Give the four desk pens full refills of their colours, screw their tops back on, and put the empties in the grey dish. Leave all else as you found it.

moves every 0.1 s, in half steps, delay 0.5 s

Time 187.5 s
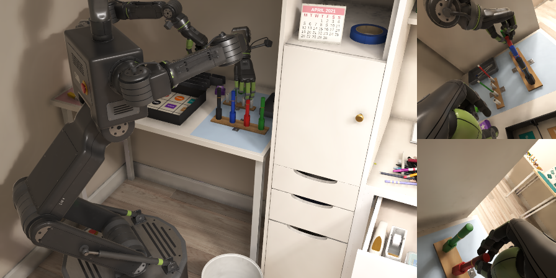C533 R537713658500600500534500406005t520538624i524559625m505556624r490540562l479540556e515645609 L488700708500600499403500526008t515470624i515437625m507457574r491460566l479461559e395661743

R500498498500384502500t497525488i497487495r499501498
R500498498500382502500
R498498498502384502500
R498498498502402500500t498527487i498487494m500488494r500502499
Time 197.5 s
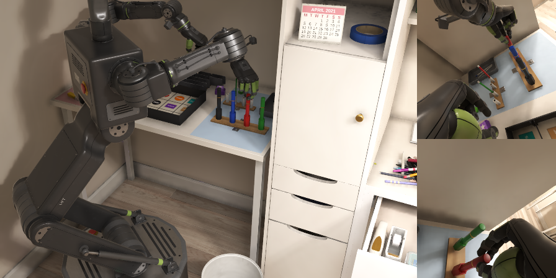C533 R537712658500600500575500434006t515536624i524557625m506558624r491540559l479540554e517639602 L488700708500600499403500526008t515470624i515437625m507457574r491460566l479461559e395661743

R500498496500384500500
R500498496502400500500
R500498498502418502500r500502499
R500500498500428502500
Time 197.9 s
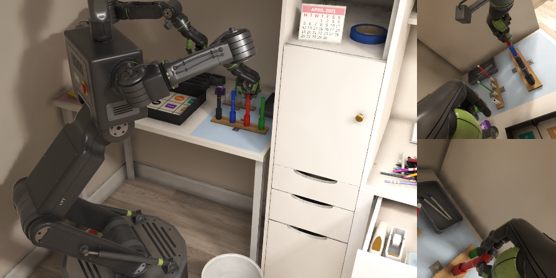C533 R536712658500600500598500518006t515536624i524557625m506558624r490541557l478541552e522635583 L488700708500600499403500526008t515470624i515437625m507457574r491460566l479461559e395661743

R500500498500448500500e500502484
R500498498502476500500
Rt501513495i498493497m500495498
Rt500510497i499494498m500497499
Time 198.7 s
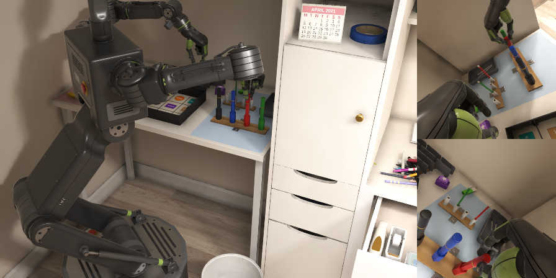C533 R536712658500600500539500592006t515536624i524557625m506558624r490543556l478542551e524637564 L488700708500600500403500526008t515470624i515437625m507457574r491460566l479461559e395661743

R498498500498562500500t500497500i500505500m500504500e506522519
R498498498500582500500t500496500m500504500
R500498498500598500500t500497500i500503500
R500496500500612498500t500498500i500503500m500502501r500498504l501498502
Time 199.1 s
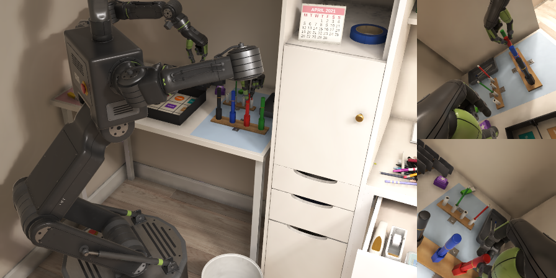C533 R536712658500600500544500590008t514535624i524557625m506559624r490543556l478542551e524637564 L488700708500600500403500526008t515470624i515437625m507457574r491460566l479461559e395661743

R498498500500620498500t500498500i500503500r500499503l500498505
R498498500500622498500m500501501r500498506l500499504
R498498498498622500500r500500504l500500503
R498498496498620500500m500501500r500500504
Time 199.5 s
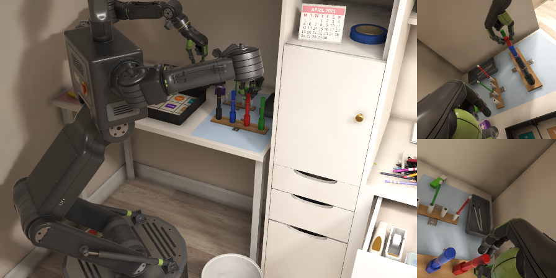C533 R537712658499600500585501553017t515531624i524562625m506563624r490543556l478542551e525640572 L488700708500600500403500526008t515470624i515437625m507457574r491460566l479461559e395661743

R498498496498620500500r500500502l500500502
R498500496498622500500r500500502e463522581
R498500496500622500500r500500502l500500502e460516575
R500496498502618498500
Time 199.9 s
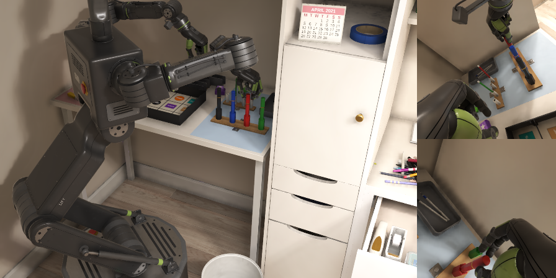C533 R537712658500600501594500467021t515529624i524565625m506565625r490541562l478540556e521642593 L488700708500600500403500526008t515470624i515437625m507457574r491460566l479461559e395661743

R500498496500610500500r500499501l501500501e468530552
R499500494500600500500e467516548
R500496498500582500500l501499501e466510538
R500494500502546500500
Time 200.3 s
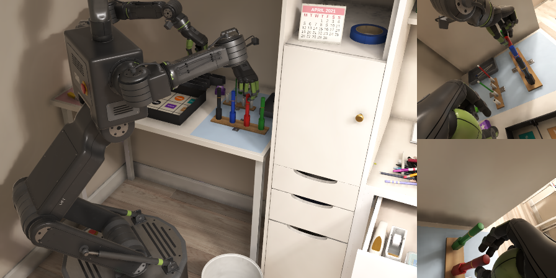C533 R537713658500600500532500405021t515529624i524565625m506565625r490541565l478540558e514647610 L488700708500600500403500526008t515470624i515437625m507457574r491460566l479461559e396661743

R498496498502514500500
hold
R500498496
hold
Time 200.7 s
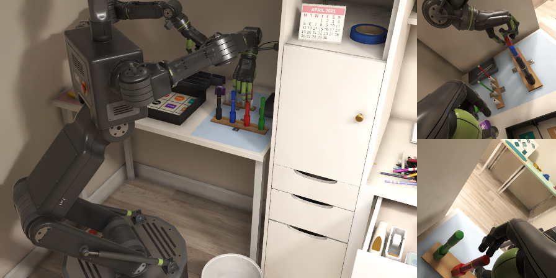C533 R537713658500600499460499408021t515529624i524565625m506565625r490540566l479539559e508651620 L488700708500600500403500526008t515470624i515437625m507457574r491460566l479461559e396661743

hold
R500498496500498500500t500504500i500496500m500495500
R499498494500496500500
R497498494500496500500i500496500m500495500
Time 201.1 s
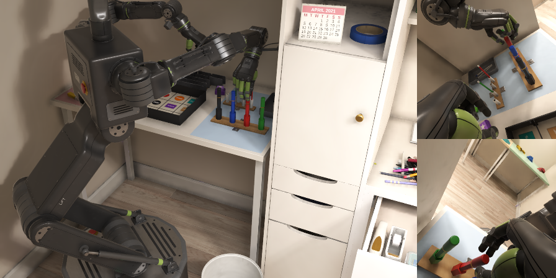C533 R537712658500600500454500411021t515529624i524565625m506565625r490540566l479539560e508651620 L488700708500600500403500526008t515470624i515437625m507457574r491460566l479461559e395661743

R498498496500496500500t500503500i500496500m500496500
R498498496500494500500t500503500i500496500m500497500
R500498496500484500500t500503500e504504496
R499500494500444500500t501503499i499499499m500498499l500500499e517494476
R497500494500404500500t501508498i499497499m500496498r500500497l500500498e530486460
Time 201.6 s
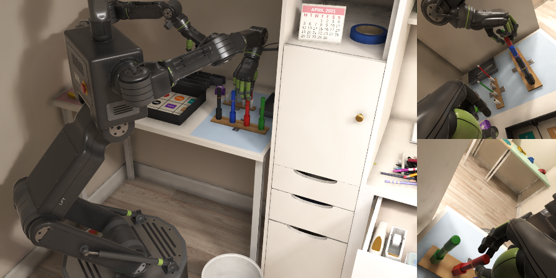C533 R537713658500600500456500410014t515532624i524562625m506561625r490540566l479539560e508651620 L488700708500600499403500526008t515470624i515437625m507457574r491460566l479461559e395661743

R498496498502384500500t501513495i499495498m500495497l501500497
R500496498502380500500t501514495m500495497r500500497
R500498496500380500500t501514494i498493497m499494497r500500497l501501497
R498498496498380500500t501514495m499493497r500500497e527464435
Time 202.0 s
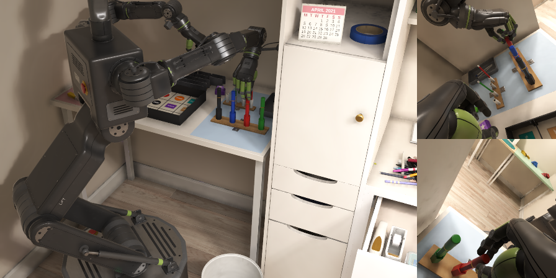C533 R537713658500600499466499406010t515534624i524558625m506559625r490540566l479539560e510650618 L488700708500600499403500526008t515470624i515437625m507457574r491460566l479461559e395661743

R498498498500380500500t501515495i498492497m500492497r500500497l500500498
R498498498500380500500r500500497l500500498
R498498496500380500500
R498498496500380502500t500515495r500501498l500501498
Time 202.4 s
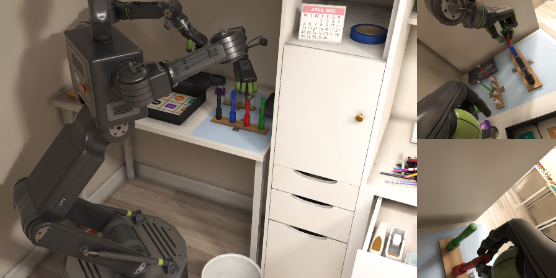C533 R537712658500600500549500413007t516536623i524558625m506558624r490540563l479539557e516641606 L488700708500600499403500526008t515470624i515437625m507457574r491460566l479461559e395661743

R498498498500380502500
R500498498502382502500e511504402
R498498496502400500500i499493498m499493497r499501499l500501499
R498498496502418500500
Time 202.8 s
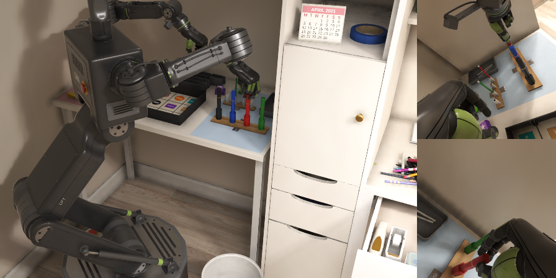C533 R537712658500600500599500484007t515536623i523558625m507557624r491540559l479540553e521635588 L488700708500600499403500526008t515470624i515437625m507457574r491460566l479461559e395661743

R498500498500428502500
R500498498500448502500r500501499
R500498498502476500500
R500498498
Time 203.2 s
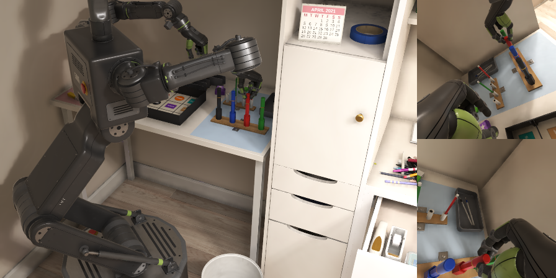C533 R536712658500600500576500565007t515535624i523557625m507557625r491541557l479541552e524636569 L488700708500600499403500526008t515470624i515437625m507457574r491460566l479461559e395661743

hold
Rt501514495r500501500
R500498498500506500500t500507498i499497499m500497499
R502498500500512500500t500499500i500501500m500501500r500499500
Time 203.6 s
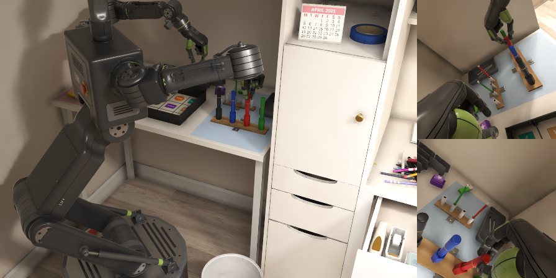C533 R536712658500600500540500592007t515536624i523557625m506557625r490542556l478541551e524637564 L488700708500600499403500526008t515470624i515437625m507457574r491460566l479461559e395661743

R500500500498534502500t500498500i500502500m500502500r500499500e503508512
R498498500498562500500t500496500i500504500m500504500e506520521
R498498500500582498500t500496500i500504500m500504500
R498498500500598498500t500497500i500504500m500504500
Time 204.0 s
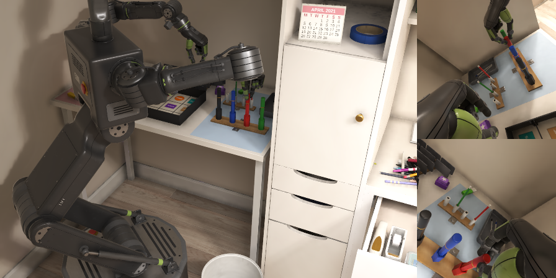C533 R536712658500600500540499592007t514536623i523557625m506557625r490543556l478541551e524637564 L488700708500600500403500526008t515470624i515437625m507457574r491460566l479461559e395661743

R500496500500612500500t501498500i500503500m500503500r500498503l501498502
R500498500500620500500r500499506l500498505
R500498498500622498500t501499500r500499505l500499504
R498498498498622498500i500501500m500501500l500500502
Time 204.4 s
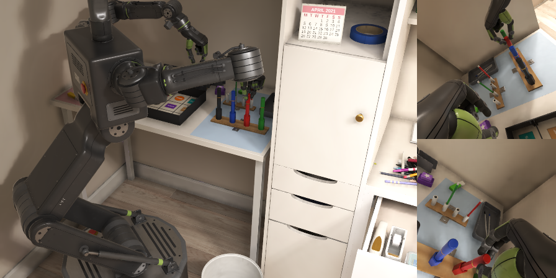C533 R536712658500600500568501574014t514532624i523561625m506561625r490542556l478541551e525640568 L488700708500600500403500526008t515470624i515437625m507457574r491460566l479461559e395661743

R498498498498620500500r500500502l500500502
R498498496498622500500r500500502
R498498496498622500500r500500502e463522581
R498500496500620500500r500500502l501500502e460514575
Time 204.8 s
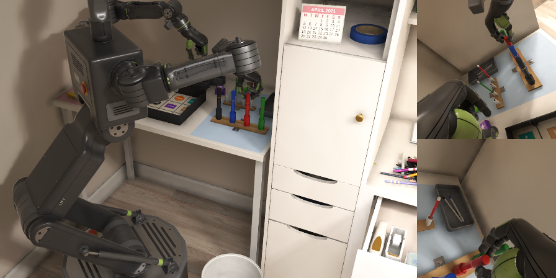C533 R537712658500600501600500500020t515530624i523564625m506564625r490540561l478539555e523641588 L488700708500600500403500526008t515470624i515437625m507457574r491460566l479461559e395661743

R500496498500618498500r500500502
R500498496500610500500e470536552
R499500494500600500500l500500501e467518544
R500498496500582500500e466508540
